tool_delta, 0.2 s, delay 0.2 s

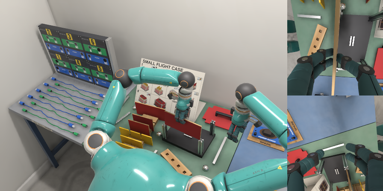R 301 876 713, 0 100 0, -73 0 -69, 45, tips 0 -32 145, 12 30 147, -12 30 147. L 81 904 852, -9 100 -3, 57 8 82, 0, tips 0 9 145, 12 -8 146, -12 -8 146. Base. Camera 1124, -8 65 76, 99 12 0

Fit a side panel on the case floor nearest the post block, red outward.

R500500500t500500500i500500500m500500500 L502501510500495500500t500475486i500518490m500518490
